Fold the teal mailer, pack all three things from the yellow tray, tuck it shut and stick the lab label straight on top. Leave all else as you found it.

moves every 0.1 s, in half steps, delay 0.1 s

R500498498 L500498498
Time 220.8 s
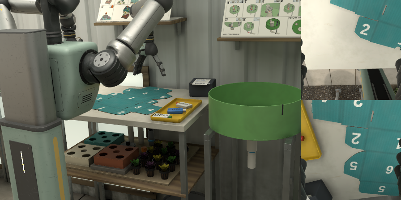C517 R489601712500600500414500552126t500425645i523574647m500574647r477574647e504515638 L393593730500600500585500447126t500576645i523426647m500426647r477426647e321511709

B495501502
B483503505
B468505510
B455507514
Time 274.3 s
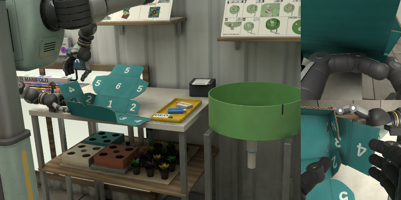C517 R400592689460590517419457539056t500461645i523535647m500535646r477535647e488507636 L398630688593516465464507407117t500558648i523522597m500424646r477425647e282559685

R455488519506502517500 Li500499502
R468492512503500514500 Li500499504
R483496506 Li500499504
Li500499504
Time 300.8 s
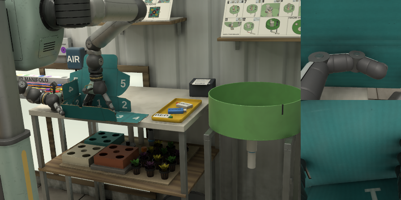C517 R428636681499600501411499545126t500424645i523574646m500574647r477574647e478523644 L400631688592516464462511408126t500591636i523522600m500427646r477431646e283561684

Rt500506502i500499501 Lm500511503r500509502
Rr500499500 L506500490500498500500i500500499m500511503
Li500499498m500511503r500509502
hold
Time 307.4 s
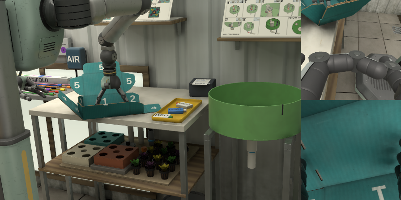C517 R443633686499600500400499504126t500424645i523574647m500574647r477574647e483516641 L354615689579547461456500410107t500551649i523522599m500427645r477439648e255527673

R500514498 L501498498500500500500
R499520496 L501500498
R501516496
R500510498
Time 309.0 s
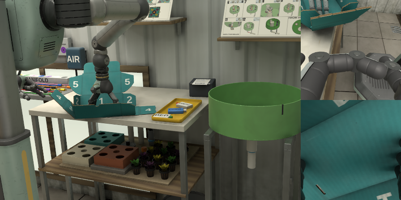C517 R434636683499600501407499536126t500424644i523574646m500573647r477574647e480522642 L354615688579547461456500410107t500551649i523522599m500427645r477439648e255527673

R481508482498524499500
R481510482498524500500m500502500
R479510480500524500500t500504502
R481508482500522498500
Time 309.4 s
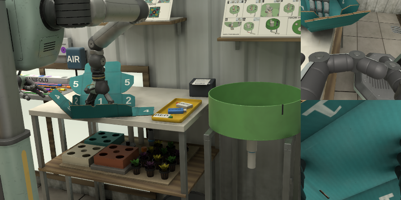C517 R430636680499600501415499553126t500424645i523575646m500574646r477574646e480524642 L354615688579547461456500410107t500551649i523522599m500427645r477439648e255527672

R484508485498518500500r500500501
R491510490498514500500
R498514492500506500500i500499500
R501518496500500500500
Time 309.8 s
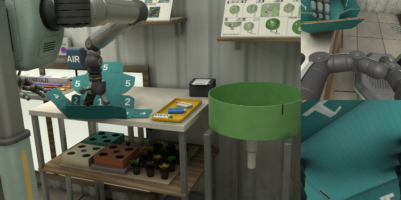C517 R427636678500600501421499561126t500425645i523575646m500575646r477575646e480526642 L354615688579547461456500410107t500551649i523522599m500427645r477439648e255527673

R503518495
R503518495
Ri500499501m500499500
Rr500499501 L502498500
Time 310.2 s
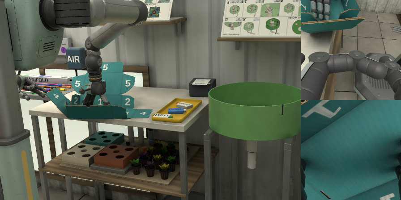C517 R427636678499600501420499560126t500424645i523575646m500575646r477575647e480526642 L354615688579547461456500410107t500551649i523522599m500427645r477439648e255527673

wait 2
R503510495r500498501
R503502495i500498501
R500490500500494500500r500498500
R497480503500486500500
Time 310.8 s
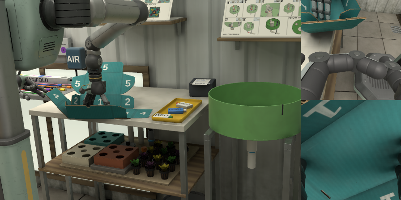C517 R427636678500600501420499560126t500425645i523574647m500574646r477574647e480526642 L354615689579547461456500410107t500551649i523522599m500427645r477439648e255527673

R491480506500476500500t500501500i500499500
R490486511500468500500t500498499i500501499r500501499e479478515
R493492512500464500500
R499496513500464500500
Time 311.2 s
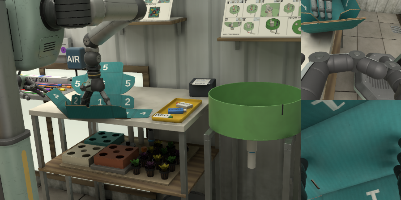C517 R425633681500600501410499543126t500426646i523573647m500574646r477573647e478522644 L354615688579547461456500410107t500551649i523522599m500427645r477439648e255527672

R512500507500464500500t500498499r500501500
R523506503500466500500
R522514499500474500500
R514520499500486500500
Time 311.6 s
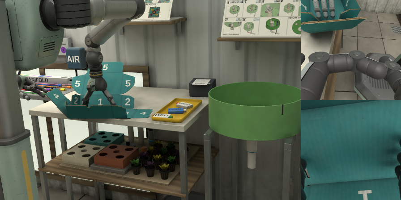C517 R429634683500600500401500517126t500424645i523574646m500574646r477574646e477520645 L354615688579547461456500410107t500551649i523522599m500427645r477439648e255527672

R508520498
R502514500
R503510503500504500500
R507508511500508500500i500499501
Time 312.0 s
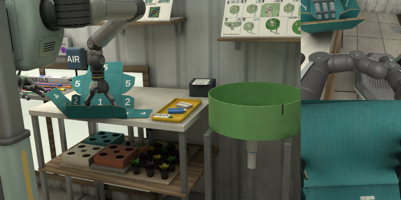C517 R429636683499600500401499515126t500424644i523574646m500574646r477574646e477521645 L354615688579547461456500410107t500551649i523522599m500427645r477439648e255527672

R509508522500514500500t500501501
R513508530500518498500m500499501
R512508526501522498500t500502501
R508508519502524500500r500498501
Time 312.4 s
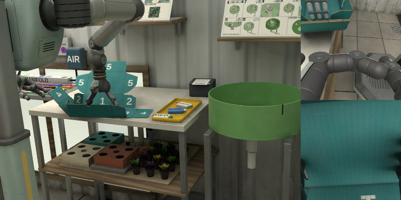C517 R431636688499600500403499524126t500423645i523575647m500575646r477575646e476522645 L354615688579547461456500410107t500551649i523522599m500427645r477439648e255527672

R503510503500524500500t500502501
R495510489500522498500m500498501
R487508472500518498500e498508500
R481510461500514500500t500503501i500499500e500506500
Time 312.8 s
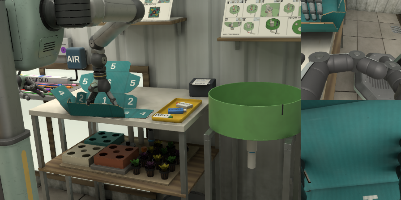C517 R430636688499600501408499539126t500423645i523574647m500574647r477575646e476524645 L354615688579547461456500410107t500551649i523522599m500427645r477439648e255527672

R477510454500510498500t500503501r500497501
R477508452498508499500t500504501
R483510461
R489510470t500504502r500497502
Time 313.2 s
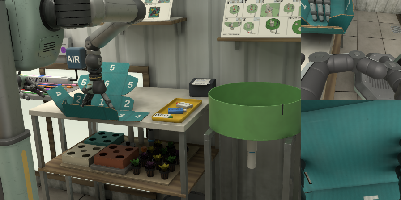C517 R426636681499600501410499544126t500423644i523574646m500575647r477575646e477524644 L354615688579547461456500410107t500551649i523522599m500427645r477439648e255527672

R496514482m500497501
R500518490
hold
Rt500505502r500496501
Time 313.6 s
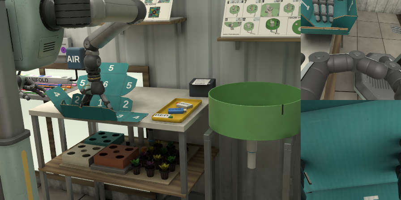C517 R425636680499600501410499544126t500423644i523574646m500575646r477575647e478524644 L354615688579547461456500410107t500551649i523522599m500427645r477439648e255527672

Ri500499501
Rt500506502r500496501
Rm500496501 Lt500498497m500498500r500496500
Rt500506503 Lt500516496
Rm500496501r500495502 Lt500511499m500498500r500496500
Lt500513498m500497500r500496500
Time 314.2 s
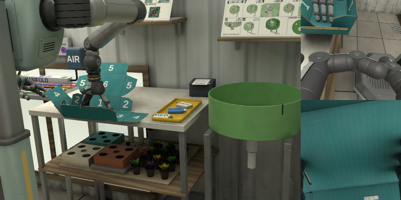C517 R425636680499600501410499544126t500423644i523574647m500575646r477575646e478524644 L354615688579547461456500410110t500553647i523522599m500425645r477436648e255527672

Rt500507503i500498501m500496501 Lt500517495m500497499r500495499
Lt500516495m500496499r500495499
Rt500507503 Lt500514495r500495499
Rm500496502r500495502 Lt500510496
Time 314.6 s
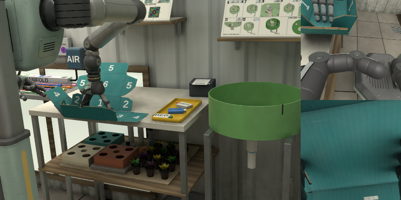C517 R425636680499600501410499544126t500423645i523574647m500574646r477575646e477524644 L354615688579547461456500410126t500572644i523522599m500421644r477430647e255527672

Rt500507503 Lt500508497r500496499
Rt500508503 Lt500506498r500497499
Lt500506498
Rr500494502 Lt500506498
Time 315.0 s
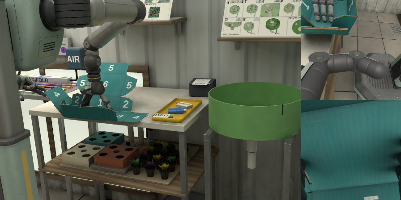C517 R425636680499600501410499544126t500424645i523574647m500574646r477575646e477524644 L354615688579547461456500410126t500582640i523522599m500419644r477425646e255527672

Lt500506497r500499500
Rm500496502 L503500497t500506497
Rt500508503 L512502491500498500500t500506496
Ri500497500 L525506484500496500500t500506496
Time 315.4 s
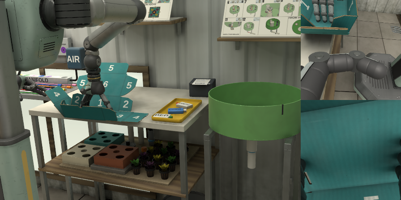C517 R425636679499600501410499544126t500424645i523575647m500574646r477574646e477524644 L354615688579547461456500410126t500590637i523522599m500419644r477424646e255527673

L545508473500494500500t500505496
L559506464500492500500
Ri500497501r500494503 L564496465502494501500t500503498
L561486471503496503500t500501499
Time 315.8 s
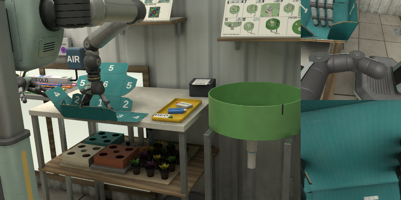C517 R425636679499600501410499544126t500424645i523574646m500574647r477574646e477524644 L363616683581547464460499409126t500595633i523522599m500419644r477424646e256529673

Rt500509503 L556474477503498505500t500501500
Ri500497502 L552468478503500505500t500501499
Rr500493502 L552470478501500506500e517502521
Rm500495502 L557476479504500507500m500501500
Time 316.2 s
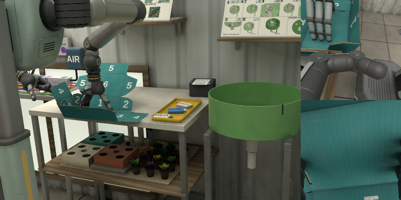C517 R425636679499600501410499544126t500424645i523574646m500574646r477575647e477524644 L376611677580550466461500408126t500596632i523522599m500419644r477424646e259531677

L561486478504500509500t500499500
L560498474505500511500t500500501m500501500
Rt500509504 L554504477505500511500t500499501
L547506481505502511500t500500501
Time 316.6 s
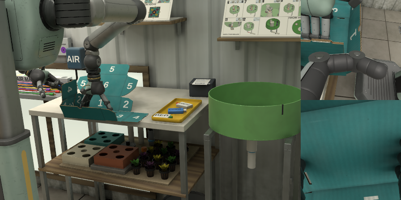C517 R425636679499600501410499544126t500424644i523574646m500574647r477574646e477524644 L388609672576557468461500408126t500596632i523522599m500419643r477424646e266536683

L540510485505502511500t500500499m500501501
L532512486504500509500t500500499m500502502
L522510489504500507500t500501499m500503502
Rt500510504 L515510492t500501500m500502502
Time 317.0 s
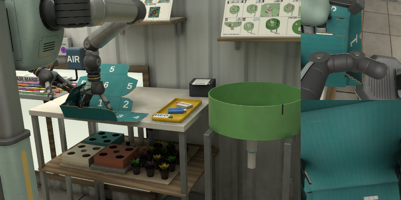C517 R425636679499600501410499544126t500424645i523574647m500574647r477574647e477524644 L395610669572563470461500408126t500596632i523522599m500420644r477423645e272539687

L509506494t500499501r500502501
Lt500501500m500501500
Lt500500499m500497498r500503502
Lt500500499m500495496r500504502
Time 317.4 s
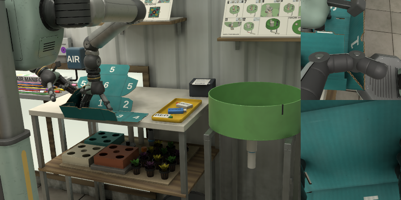C517 R425636679499600501410499544126t500424645i523574647m500574647r477574647e477524644 L397611668571564471462501408126t500596632i523522599m500421645r477423645e274540689

Lt500499500m500495496r500505502
Lm500499499r500506502
Ri500497502 Lt500499501m500502501r500506502
L501504498t500498502m500503502r500506502
